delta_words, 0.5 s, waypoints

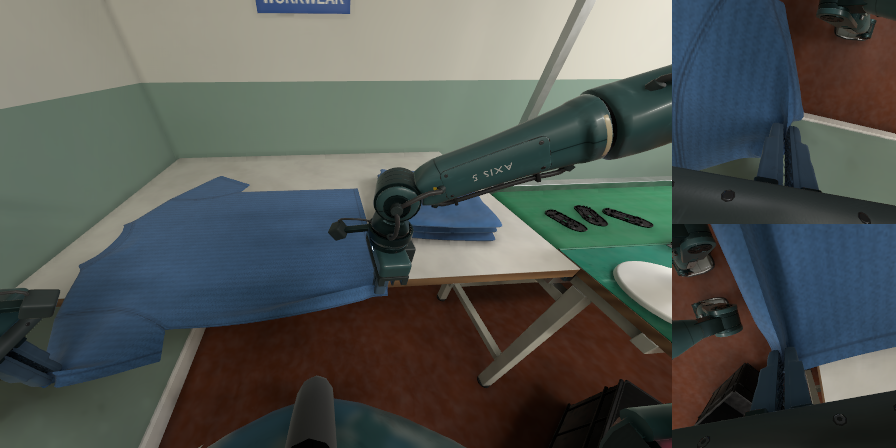R 86 370 277, 0 100 0, -8 0 100, 4. L -411 357 120, 0 100 1, 8 1 -100, 4. Base. Head -4 38. Camera 400, 0 61 79, 100 0 0

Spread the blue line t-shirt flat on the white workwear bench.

R up 12 away 6 close 4 L left 1 up 44 away 16 tipaway 0 open 2 B500500500
